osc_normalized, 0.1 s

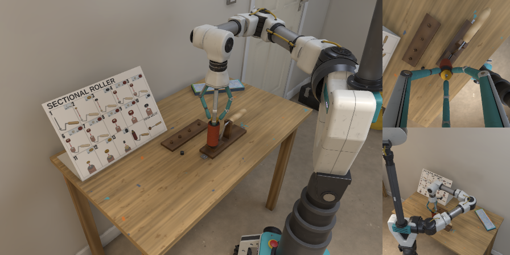R 407 -145 942, 0 0 -100, -94 34 0, 35, tips 0 -24 199, 21 12 199, -21 12 199. Base. Camera 240 731 1555, 23 -77 -59, -96 -29 1

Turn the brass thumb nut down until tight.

[0.000, 0.000, 0.000, 0.000, 0.000, 0.311, 0.59, 0.000, 0.000, 0.000, 0.000, 0.000, 0.000, 0.000, 0.000, 0.000, 0.000, 0.000, 0.000]
